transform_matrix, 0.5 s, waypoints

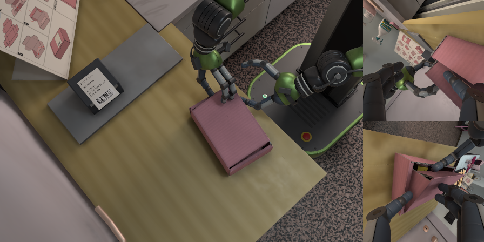R 502 -75 982, 23 67 -71, -24 74 63, 46, tips 0 -30 144, 12 37 146, -12 30 146. L 424 -51 988, 52 -83 -21, 65 55 -53, 81, tips 0 50 146, 12 -48 147, -12 -48 147. Base. Camera 773 223 1996, -13 -29 -95, -76 64 -9
right matrix: -0.944 -0.239 0.226 0.502 -0.027 0.743 0.669 -0.075 -0.328 0.626 -0.708 0.982; gripper: 0.046; thumb: 0.000 -0.030 0.144; index: 0.012 0.037 0.146; middle: -0.012 0.030 0.146
left matrix: -0.554 0.648 0.523 0.424 -0.140 0.546 -0.826 -0.051 -0.821 -0.531 -0.212 0.988; gripper: 0.081; thumb: 0.000 0.050 0.146; index: 0.012 -0.048 0.147; middle: -0.012 -0.048 0.147
base: 0.000 0.000 0.000

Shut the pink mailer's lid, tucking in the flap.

right matrix: -0.941 -0.216 0.260 0.496 -0.040 0.836 0.547 -0.071 -0.335 0.504 -0.796 0.977; gripper: 0.044; thumb: 0.000 -0.031 0.145; index: 0.012 0.031 0.146; middle: -0.012 0.029 0.146
left matrix: -0.547 0.655 0.522 0.408 -0.141 0.542 -0.828 -0.039 -0.825 -0.527 -0.204 0.996; gripper: 0.080; thumb: 0.000 0.049 0.146
base: 0.000 0.000 0.001
